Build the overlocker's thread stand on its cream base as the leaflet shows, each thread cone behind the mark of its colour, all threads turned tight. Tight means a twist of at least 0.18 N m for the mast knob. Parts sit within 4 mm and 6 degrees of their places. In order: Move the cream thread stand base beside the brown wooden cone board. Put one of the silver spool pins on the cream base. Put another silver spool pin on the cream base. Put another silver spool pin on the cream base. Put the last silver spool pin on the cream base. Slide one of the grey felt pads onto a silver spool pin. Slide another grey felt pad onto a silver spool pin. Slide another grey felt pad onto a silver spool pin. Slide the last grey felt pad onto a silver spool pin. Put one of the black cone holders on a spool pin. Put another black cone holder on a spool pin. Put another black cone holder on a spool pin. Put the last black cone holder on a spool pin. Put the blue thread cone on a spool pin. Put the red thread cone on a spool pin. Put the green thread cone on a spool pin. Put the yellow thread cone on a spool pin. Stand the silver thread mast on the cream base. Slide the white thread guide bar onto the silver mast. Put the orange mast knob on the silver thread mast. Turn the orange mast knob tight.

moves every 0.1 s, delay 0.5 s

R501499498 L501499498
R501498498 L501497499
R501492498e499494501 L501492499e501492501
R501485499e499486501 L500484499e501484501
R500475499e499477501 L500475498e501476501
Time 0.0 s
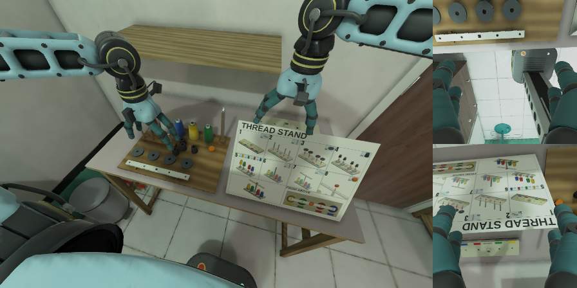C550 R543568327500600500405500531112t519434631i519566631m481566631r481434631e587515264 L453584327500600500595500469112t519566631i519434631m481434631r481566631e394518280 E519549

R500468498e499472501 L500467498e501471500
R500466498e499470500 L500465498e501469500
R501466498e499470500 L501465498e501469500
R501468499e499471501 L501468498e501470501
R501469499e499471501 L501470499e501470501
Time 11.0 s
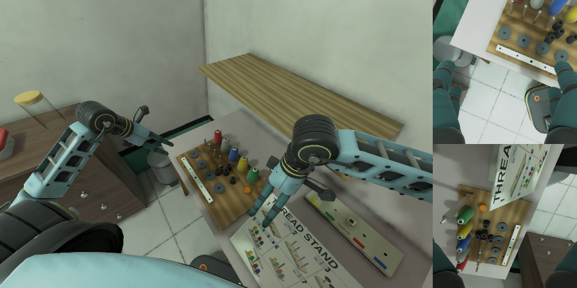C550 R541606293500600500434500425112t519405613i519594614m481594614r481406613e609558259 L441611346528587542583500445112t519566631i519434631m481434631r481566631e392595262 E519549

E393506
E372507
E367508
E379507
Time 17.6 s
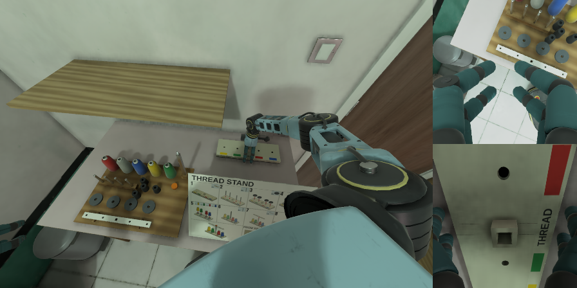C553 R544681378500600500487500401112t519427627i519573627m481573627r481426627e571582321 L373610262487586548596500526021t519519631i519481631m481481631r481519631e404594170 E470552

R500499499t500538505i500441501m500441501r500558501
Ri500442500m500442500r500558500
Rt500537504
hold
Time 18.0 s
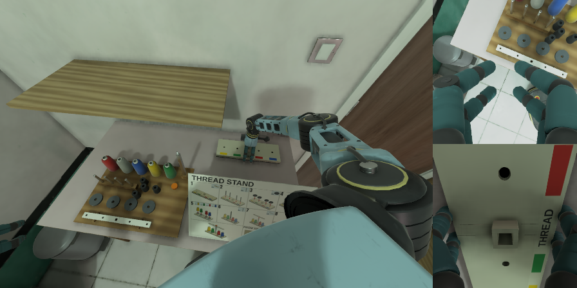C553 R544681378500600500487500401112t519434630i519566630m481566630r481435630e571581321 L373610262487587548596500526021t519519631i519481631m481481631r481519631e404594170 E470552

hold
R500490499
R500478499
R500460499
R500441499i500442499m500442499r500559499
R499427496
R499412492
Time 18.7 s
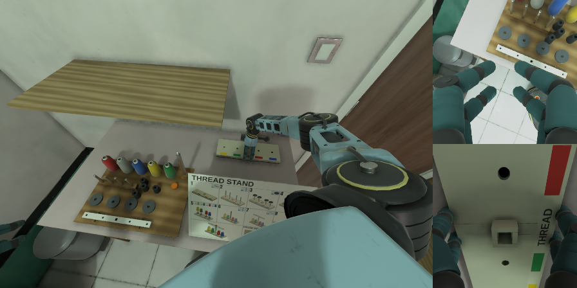C553 R544681378500600500487500401112t519436631i519564631m481564631r481436631e571581321 L373610262487587548596500526021t519519631i519481631m481481631r481519631e404594170 E470552

R498409488
R497409485
R497414482
R497416479
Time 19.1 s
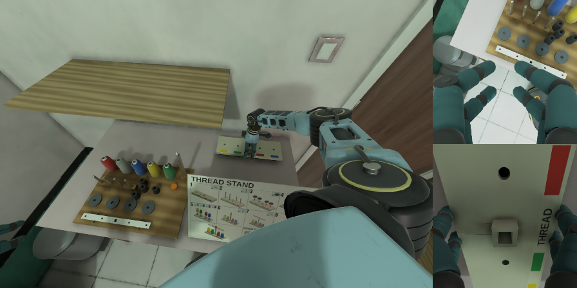C553 R544672376500600500487500401112t519436631i519564631m481564631r481436631e576577319 L373610262487587548596500526021t519519631i519481631m481481631r481519631e404594168 E470552

R496418476500499500500
R494420472
R492424465500498500500
R490429457500497500500
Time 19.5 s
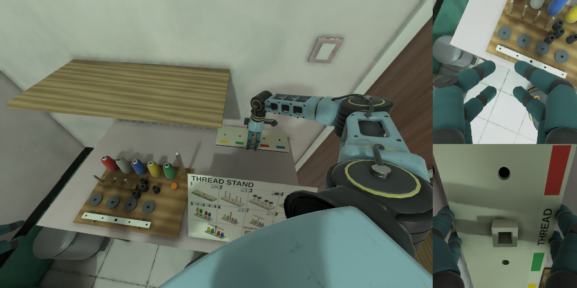C553 R544645373500600500487500401112t519436631i519564631m481564631r481436631e589564316 L373610262487587548596500526021t519519631i519481631m481481631r481519631e404594169 E470552

R487439448500495500500
R484448440500494500500
R481461433500493500500
R479471429499492500500
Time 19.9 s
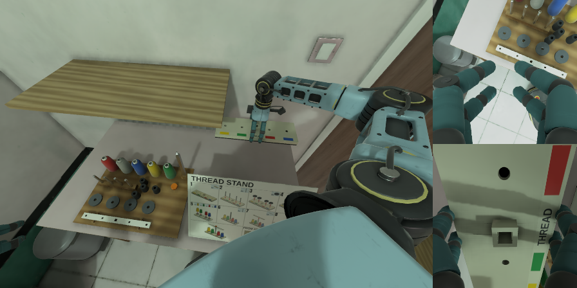C553 R542623366500600501487501401112t519436631i519564631m481564631r481436631e596557311 L373610262487587548596500526021t519519631i519481631m481481631r481519631e404594169 E470552

R477480427499491500500
R475486427499490500500
R470490429499487500500
R463491432499484500500
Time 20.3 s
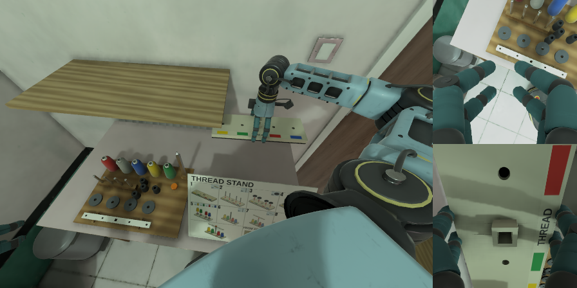C553 R538608350500600501493501400112t519436631i519564631m481564631r481436631e602553306 L373610262487587548596500526021t519519631i519481631m481481631r481519631e404594169 E470552

R454492440499479500500e469506535
R445492447499476500500e452505548
R438492458500472500500
R432493467500469500500
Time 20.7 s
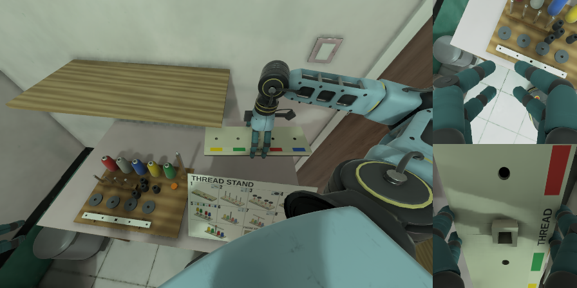C553 R531605329500600501502501400112t519436631i519564631m481564631r481436631e603552304 L373610262487587548596500526021t519519631i519481631m481481631r481519631e404594170 E470552

R428493478500466501500
R425493486500465501500
R424494493500465501500
R423494496500465501500
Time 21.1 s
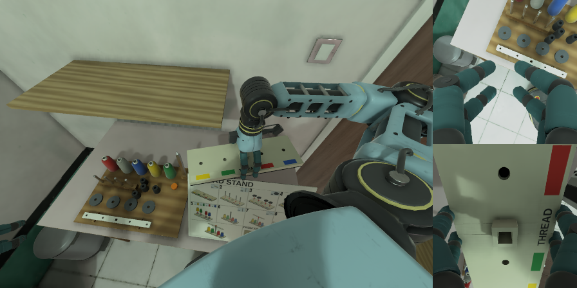C553 R516605313501600500525500403112t519436631i519564631m481564631r481436631e592555316 L373610262487587548596500526021t519519631i519481631m481481631r481519631e404594170 E470552

R423494498500465501500
R423494499500465501500
R424493500501465502500
R424493500501465502500
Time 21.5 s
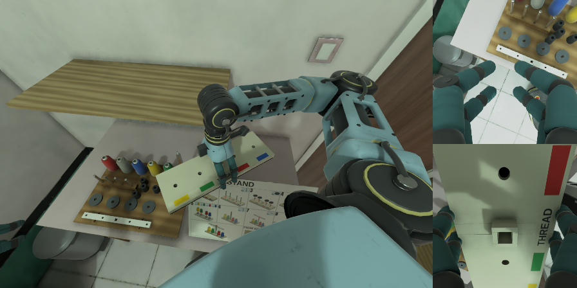C553 R495604308501600500557499418112t519436631i519564631m481564631r481436631e568556329 L373610262487587548596500526021t519519631i519481631m481481631r481519631e404594169 E470552

R425493500501465502500
R428493500501466502500
R438493500501470502500
R450492500501476502500
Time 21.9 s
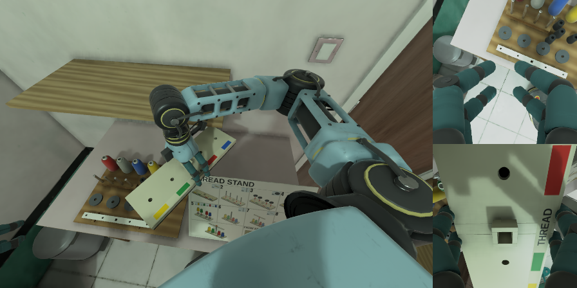C553 R472605308502600499583498444112t519436631i519564631m481564631r481436631e544557331 L373610262487587548596500526021t519519631i519481631m481481631r481519631e405594169 E470552

R469492499501485502500
R484491499
hold
hold
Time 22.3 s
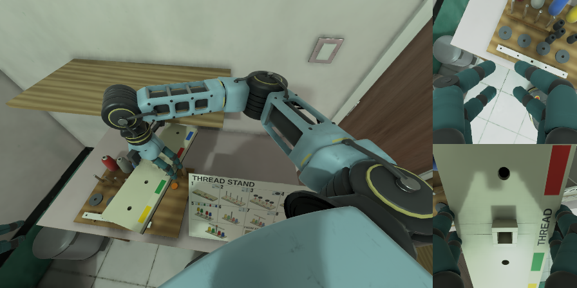C553 R450605309502600500597498477112t519436631i519564631m481564631r481436631e524556326 L374610262487587548596500526021t519519631i519481631m481481631r481519631e405594169 E470552

hold
hold
hold
hold
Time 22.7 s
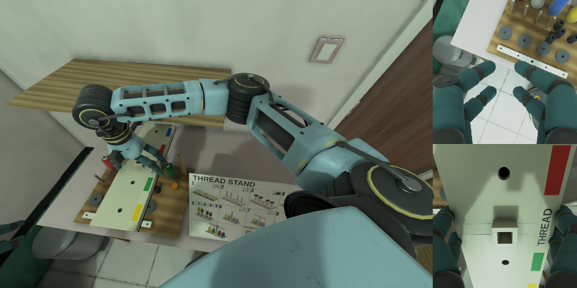C553 R442605309501600500599499490112t519436631i519564631m481564631r481436631e518555323 L374610262487587548596500526021t519519631i519481631m481481631r481519631e405594169 E470552

R503493498
R504492498
hold
hold
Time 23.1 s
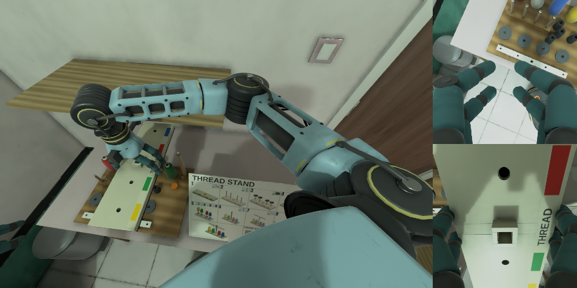C553 R442605309500600501599500490112t519436631i519564631m481564631r481436631e517555323 L374610262487587548596500526021t519519631i519481631m481481631r481519631e405594169 E470552

hold
hold
B501502500
B504507500
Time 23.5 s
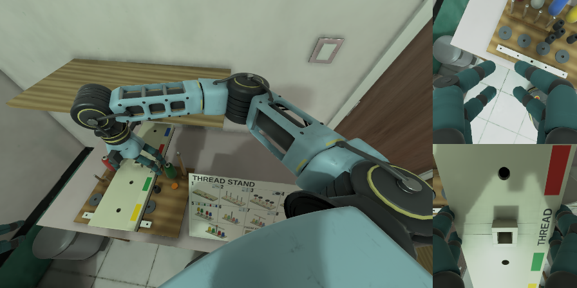C553 R442605309500600501599500490112t519436631i519564631m481564631r481436631e517555323 L374610262487587548596500526021t519519631i519481631m481481631r481519631e405594169 E470552

B509515499
B514523499
B518531499
B522538499
B526545498
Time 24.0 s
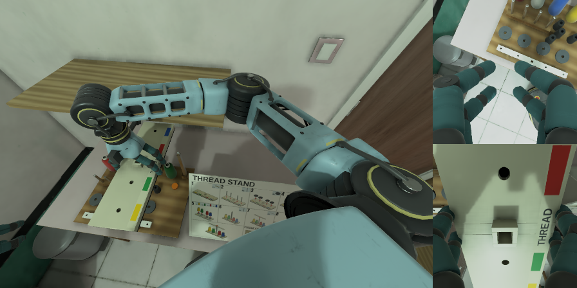C553 R442605309500600501599500490112t519436631i519564631m481564631r481436631e516555323 L373610262487587548596500526021t519519631i519481631m481481631r481519631e404594169 E470552

B530550498
B533554498
B535558497
B536561497
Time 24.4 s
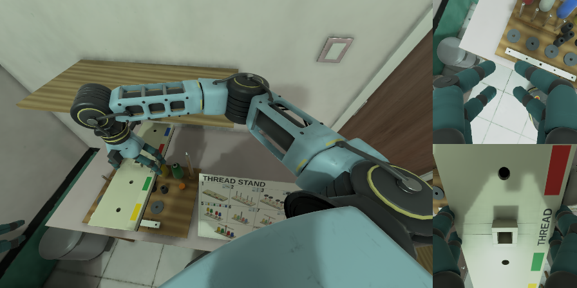C553 R441605309500600501599500490112t519436631i519564631m481564631r481436631e516555323 L373610262487587548596500526021t519519631i519481631m481481631r481519631e404594169 E470552

B537563497
R502493498 B537563498
B537563498
B536561497
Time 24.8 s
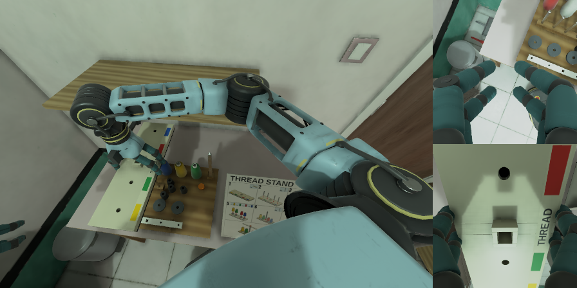C553 R442605309500600501599500490112t519436631i519564631m481564631r481436631e520555323 L373610262487587548596500526021t519519631i519481631m481481631r481519631e408594170 E470552

B535559497
B533555498
B530551498
B527545498
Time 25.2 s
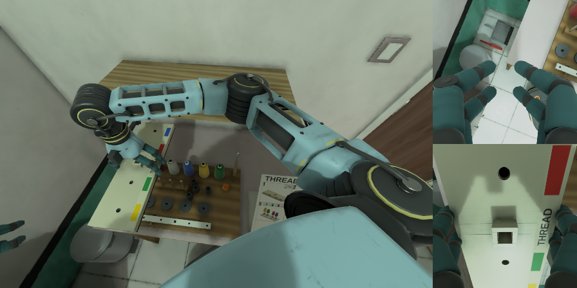C553 R442605309500600501599500490112t519436631i519564631m481564631r481436631e518555323 L374610262487587548596500526021t519519631i519481631m481481631r481519631e406594169 E470552

B523538498
B519531499
B514524499
B510517499
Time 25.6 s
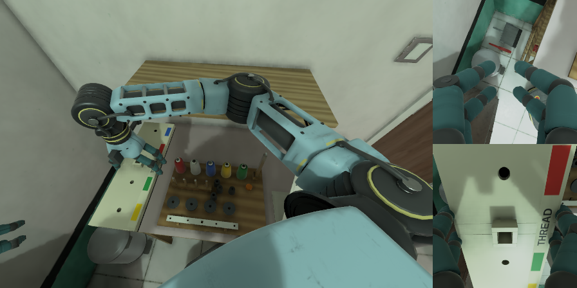C553 R443605309500600501599500490112t519436631i519564631m481564631r481436631e519555323 L374610262487587548597500526021t519519631i519481631m481481631r481519631e406594169 E470552

hold
hold
hold
hold
